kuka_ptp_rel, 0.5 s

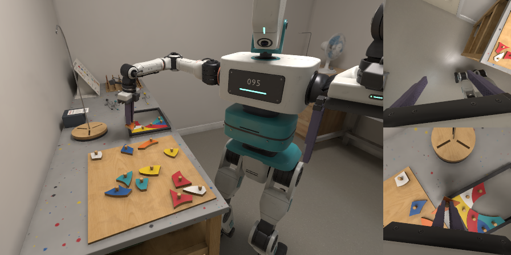R joints 88 108 -87 111 -97 87 70, 289 -584 107, 7 -14 -99, -92 -38 -1, 12. L joints -22 132 38 100 129 -91 32, 409 318 310, 0 0 -100, 0 -100 0, 128. Torso joints 332. Base. Camera 850 295 573, -69 -57 -46, -63 78 -2

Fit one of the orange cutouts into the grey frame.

R: PTP_REL {A1 1.78, A2 21.49, A3 -2.35, A4 2.51, A5 -0.55, A6 0.31, A7 3.56}
R: GRIP(0.0)
L: PTP_REL {A1 -0.25, A2 -0.20, A3 -0.19, A4 0.51, A5 -0.32, A6 0.56, A7 0.19}
SET_torso({t1 4.2})
